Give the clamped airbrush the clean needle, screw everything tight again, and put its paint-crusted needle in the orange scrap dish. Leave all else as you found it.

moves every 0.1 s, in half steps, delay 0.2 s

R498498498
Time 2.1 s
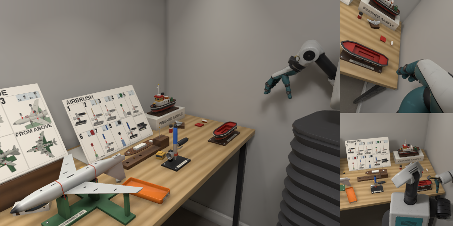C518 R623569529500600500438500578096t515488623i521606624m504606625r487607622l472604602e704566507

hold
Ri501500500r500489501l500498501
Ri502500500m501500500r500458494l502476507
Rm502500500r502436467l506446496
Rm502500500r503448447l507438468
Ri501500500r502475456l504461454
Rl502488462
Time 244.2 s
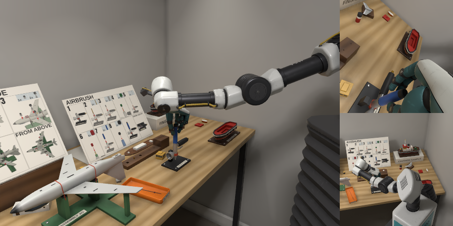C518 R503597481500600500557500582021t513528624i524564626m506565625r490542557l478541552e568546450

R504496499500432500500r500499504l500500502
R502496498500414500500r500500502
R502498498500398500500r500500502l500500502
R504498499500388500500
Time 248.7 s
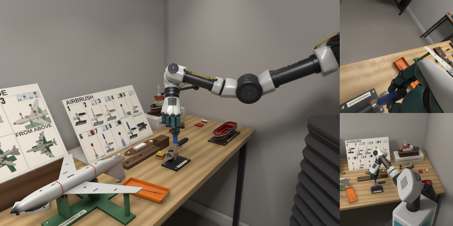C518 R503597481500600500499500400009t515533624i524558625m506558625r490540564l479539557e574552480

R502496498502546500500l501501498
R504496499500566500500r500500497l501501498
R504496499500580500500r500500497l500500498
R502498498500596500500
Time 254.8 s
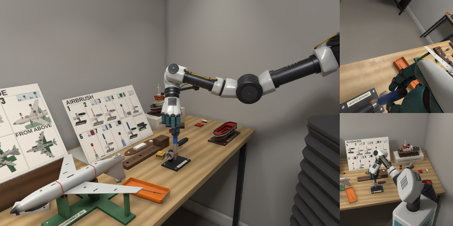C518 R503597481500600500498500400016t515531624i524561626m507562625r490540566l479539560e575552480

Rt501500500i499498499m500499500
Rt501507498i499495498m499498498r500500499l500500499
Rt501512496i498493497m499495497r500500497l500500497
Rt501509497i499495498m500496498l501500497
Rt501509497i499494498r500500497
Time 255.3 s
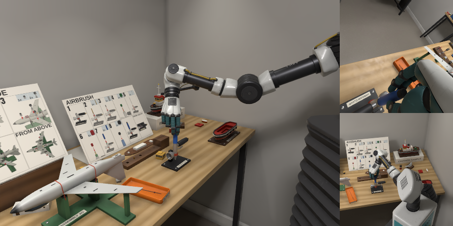C518 R503597481500600500498500400011t515532624i524558625m506558625r490540565l479539559e575552480

R502496498502520500500t501510497i499493498m500496498r500500497l501501497
R502496498502548500500
R504496499500568500500t501511497r500500497
R504496499500582500500t501513496i498492497m500495498r500500497l500500498
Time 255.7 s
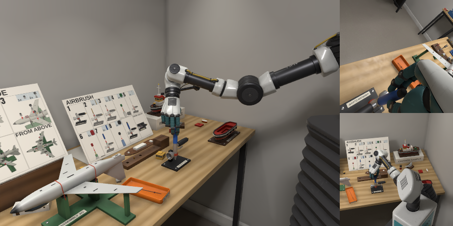C518 R503597481500600500490500401010t515533624i524558625m506558625r490540561l479539555e576554481

R504496499500598500500t502515495m500494497l500500498
R502496498500610500500t503515495i498491497m500493497r500501498l500500498
R502496496500616500500l500501498
R502496496500618500500r499501499
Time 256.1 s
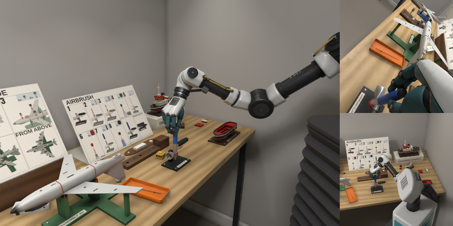C518 R503597481500600500435500424009t514534623i524557625m506559625r491540558l479540553e589568485

R502496496500620500500
R502496496502620500500r499501499l500501499
R502496496502620500500
R502496496502620498500
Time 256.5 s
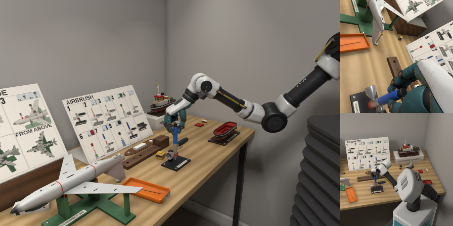C518 R503597481500600499400500495009t514534624i525557626m507558625r490541557l479541551e599580476

R500496496502622498500r500502499
R500498496502622498500
R500496496502620498500
R500496498500620498500
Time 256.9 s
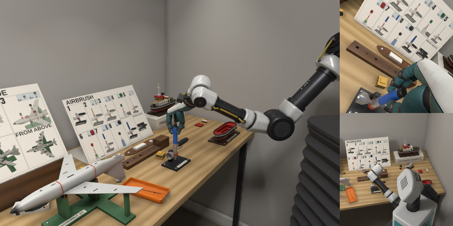C518 R503597481499600499436500577009t514534624i525557625m507558625r490543556l478542551e593579454

R500496498500618498500t505515495
R500496496500610498500
R500496496500594498500
R500496498500578498500
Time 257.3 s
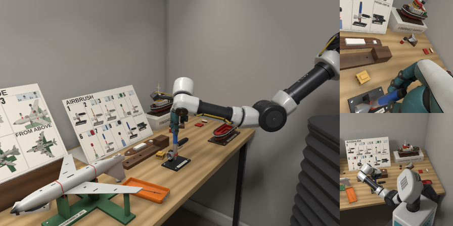C518 R503597481499600499501501600009t514533624i525557625m506558625r490543556l478542551e583569449

R500496498500568498500
R502496498500546498500
hold
hold
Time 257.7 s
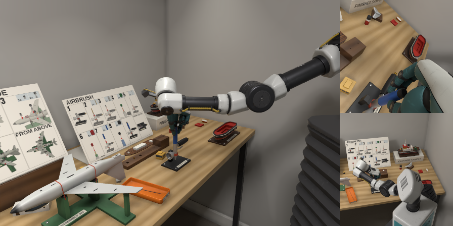C518 R503597481499600500552500586009t514533624i525557625m506558625r490543556l478542551e571552450

hold
R502496498498502500500t503509498i498495499m500496499
Rt500501500i500499500m500499500
R500496498500502500500t500498500i500502500m500502500
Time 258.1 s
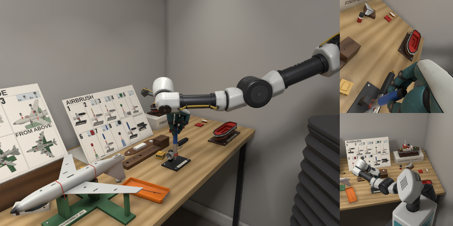C518 R503597481500600500556500583009t514533624i525557625m506558625r490543556l478542551e569548450

R502496498500502498500t500496500i500504500m500504500
R502496496500502498500t501496500i500505500m500505500
R502496496500498500500m500504500
R502496496500478500500t501499500i500505500m500503500r500499502l500499501
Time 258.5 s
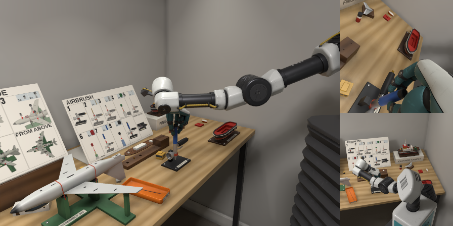C518 R503597481500600500557500582015t514530624i525560626m506561625r490543556l478542551e568547450

R504496497500454500500m500502500r500498506l500498505
R506496499500440500500r500499505l500499504
R504496499500430500500r500499503l501499506
R502496498500416500500i499500499m500501500r500500502
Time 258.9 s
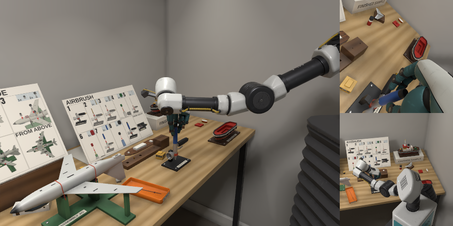C518 R503597481500600500540500592021t514528624i525565626m506565625r490541560l478540553e571553450

R502498498500400500500r500500502l501499504
R504498499502388500500i499500500r500500502l500500502
R504496499502382500500r500500502
R502494498502380500500r500500502l500500501
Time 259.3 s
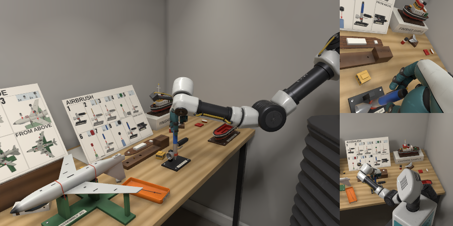C518 R503598481500600499470501596022t514528624i524565625m506566625r490541563l479539559e587573450

R502496498500378502500
R502496500500380502500
R500496498500380500500r500499501
R500496498500380500500
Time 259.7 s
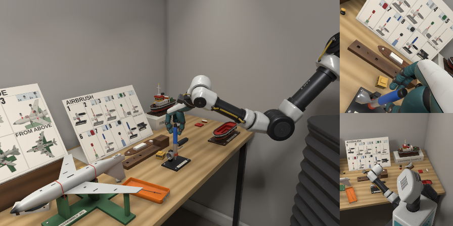C518 R503598481500600500414500552022t514528624i523565626m506566625r490541565l478539560e596581457

R502496496498378500500
R502496498498378500500
R502494498498378500500
R502494498496382500500
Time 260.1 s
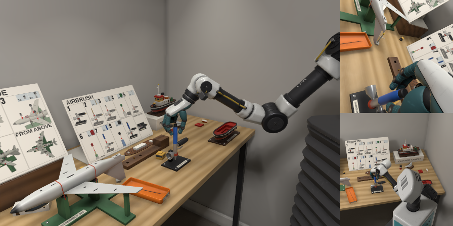C518 R503598481500600501404501472022t515528624i523565626m506566625r490540566l479539560e599580476

R502494498496386498500
R502494498498398498500
R500492498498412500500
R502494498498422500500
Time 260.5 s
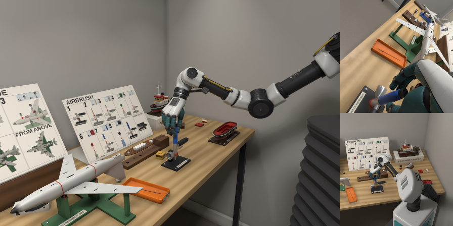C518 R503598481500600501461501408022t515528624i523565626m506566625r490540566l479539560e584564484

R504494497498444500500
hold
hold
hold
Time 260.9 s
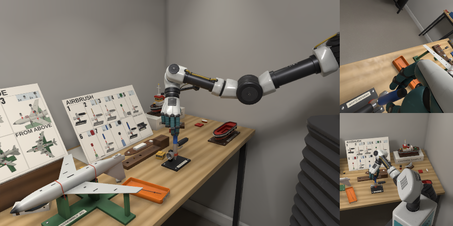C518 R503598481500600500499500400022t515528624i523565626m506566625r490540566l479539560e574552480

Rt500504501i500495500m500496501
R502496498
Rt500504500i500494500m500495500
Rt500506500i500494500m500494500
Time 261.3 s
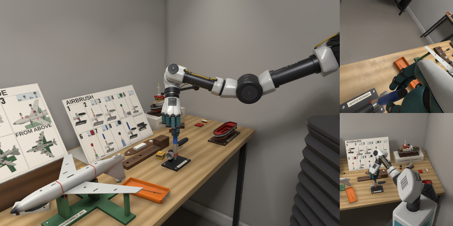C518 R503597481500600500498500400017t515531625i523562626m506563626r490540566l479539560e574552480

Rt500506500i500496500m500494500
Rt500501500i500500499m500494500
Rt501507497i499495498m500498498
Rt502513495i499492497m499495496r500500498l500500498
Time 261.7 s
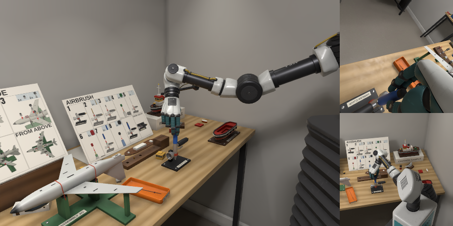C518 R503597481500600500498500400012t514532626i524559626m507558627r490540566l479539560e574552480

Rt502515495r500500497l501500497
hold
R504496499502508500500r500500497l501501497
R504496499502534500500r500500497
R504496499500558500500t502514496i498492498l500500498
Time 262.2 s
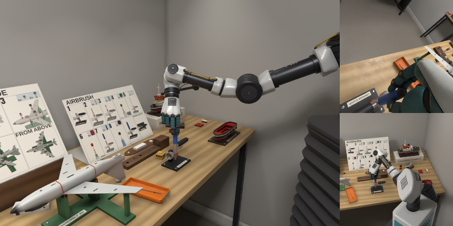C518 R503597481500600500498500400009t515534624i524558625m506558625r490540563l479539557e574552480

R504496499500574502500t502515495m500495498r500500497l500500498
R504496499500590500500t502516495i498491497m500494498l500500498
R502498496500604500500t503518494i498490496m500493497r500501497l500501498
R502498496500612500500m500492497l500501498
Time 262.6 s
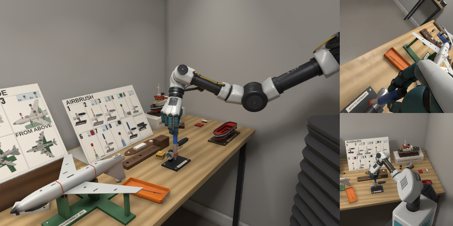C518 R503597481500600500465500406009t514534624i524558626m506558625r490540560l479540555e583563484

R502498496500618500500
R502498496500620500500r500501499l500501498
R502498496502620500500
R502498496502622500500
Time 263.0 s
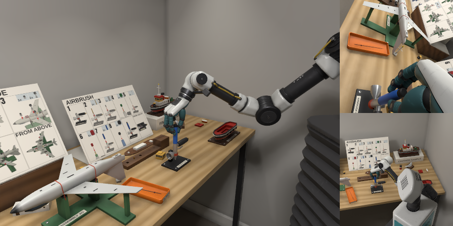C518 R503597481501600500411500455008t514534624i525557625m506558625r490541557l478541552e597577482

R500498496502620500500t504518494r499501499
R500498496502620498500
R500498496502620498500
R500498496502620498500
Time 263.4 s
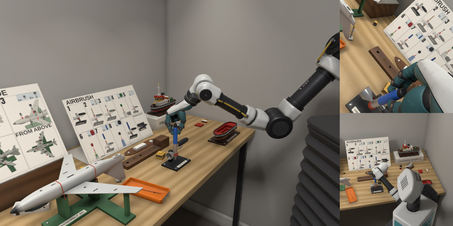C518 R503597481499600499407500536008t514534624i525557625m506558625r490542557l478541551e598582464

R500496498500620498500
R500496498500618498500
R500496498500614498500
R500496498502600498500
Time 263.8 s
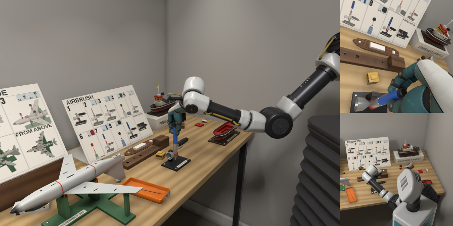C518 R503597481499600499463501593008t514534624i525557625m506557625r490542556l478542551e589575451

R500496498500584498500
R500496498500572498500
R500496498500560498500
R502496498500534500500
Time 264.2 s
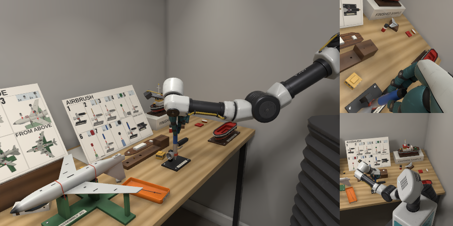C518 R503597481499600500531500595008t514534624i525557625m506557625r490542556l478542551e575559449

Rt506518494i497490497r500501500
hold
hold
R500496500500500498500t503512497i498494498m500496498
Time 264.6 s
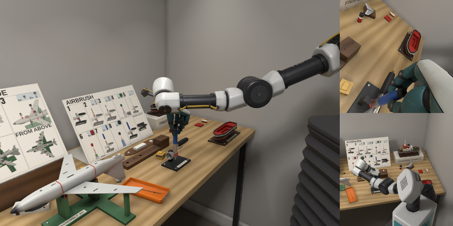C518 R503597481499600500556500583008t514534624i525557625m506557625r490542556l478542551e569548450

R500496500500502498500t500502500i500499500m500499500
Rt499498500i500502500m500502500
R502496498498502500500t500497500i501504500m500504500
R502498498498502500500t500494500i500509500m500508500r500499501l500499501
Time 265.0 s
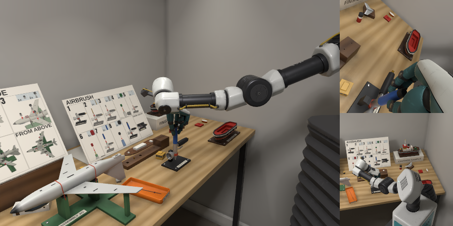C518 R503597481500600500556500583010t514533625i524558626m506557625r490543556l478542551e568547450

R502496498500500500500t501494499i500508499m500508500r500499502
R502496498500478500500t501497499i499504499m501505500r500497504l500499504
R504494497500454500500t501500500m501501500r500498506
R506496497500438500500r500499504l501499506
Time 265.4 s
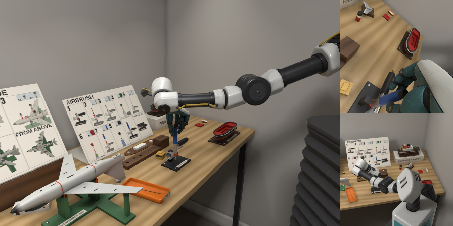C518 R503598481500600500557500582024t514527624i524566625m506566625r490542558l478541552e569548450

R504496497502430500500r500500503l501500503
R502498498502416500500r500500502l500500503
R502498498500400500500r500500502l500500502
R504496499500388500500r500500502
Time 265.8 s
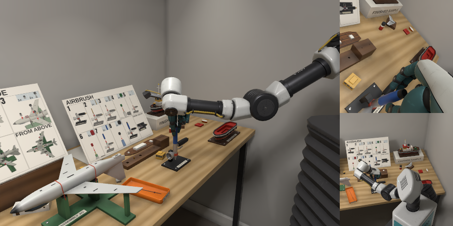C518 R503597481500600500516500599023t515527625i524566625m507566625r490540563l478540557e580565449

R504496499500384500500r500500502
R502496498502380502500
R502496498502378502500l501499501
R502496498500380502500
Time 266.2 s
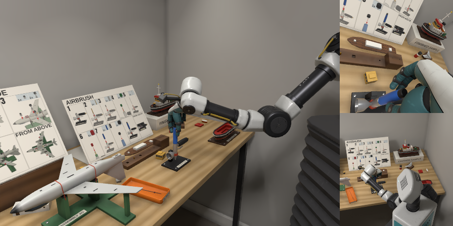C518 R503598481501600499452501588023t515527625i524566625m507566625r490540565l478540559e590576452

R500496498500380500500
R500496498500380500500
R502496498498378500500
R502494498498380500500
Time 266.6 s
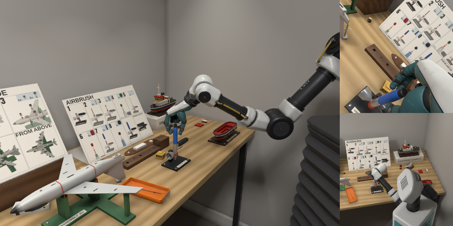C518 R503598481500600501401500513023t515527625i524566625m507566625r490540566l479539560e599581471

R502494498498378500500
R502494498498382500500
R502494498496384500500
R502494498496400498500
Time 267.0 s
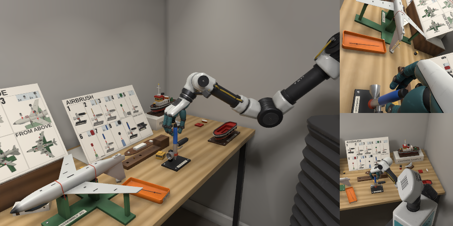C518 R503598481500600502424501435023t515527625i524566625m507566625r490540566l479539560e592572485

R500494500498414500500
R502494498500424500500
R504494497500442500500
hold
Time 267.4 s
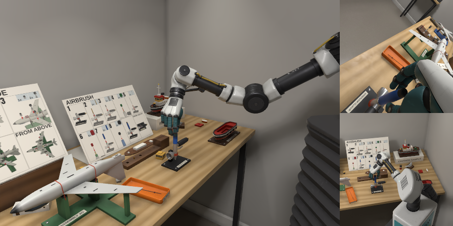C518 R503598481500600500473500404023t515527625i524566625m507566625r490540566l479539560e581561483

R504494499500492500500
hold
hold
Rt500506499i500496500m500495500
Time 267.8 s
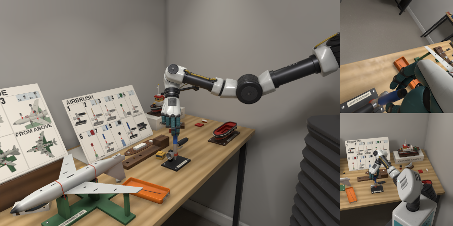C518 R503597481500600500499500400023t515527625i524566625m507566625r490540566l479539560e574552480

hold
Rt500506500i500496500m500495500
Ri500496500m500495500
Rt500498500i500496500m500495500
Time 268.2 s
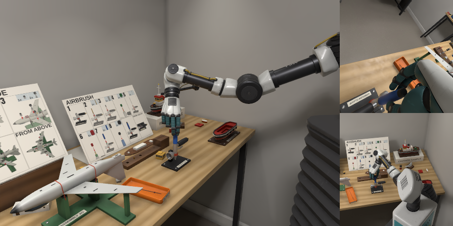C518 R503597481500600500499500400016t515531624i524563625m507562625r490540566l479539560e574552480

Ri500496501m500499500
Rt500501499i500499500m500498499
Rt501510498i499498499m499496498r500500499l500500499
Rt501516496i499495497m499493497r500500497l500500497
Rt501514496l501500497
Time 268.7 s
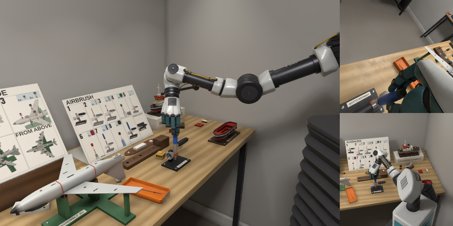C518 R503597481500600500499500400013t515531624i524559626m507559626r490540566l479539560e574552480

R502498496500506500500t501512497r500500497
R502498498502532500500m500493497r500500497l501501497
R502496498502558500500
R504496499500574500500t502514495i499494498m500492496r500500497
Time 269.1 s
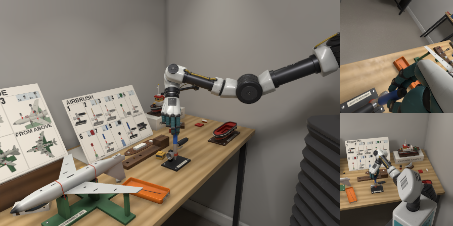C518 R503597481500600500497500400010t515534624i524559625m506558625r490540563l479539557e575552480

R504498499500588500500t502516495i499493498m500491496r500501497l500500498
R502498496500602500500l500500498
R504498497500614502500r500501497l500500498
R504498497500618502500t502516494l500501498
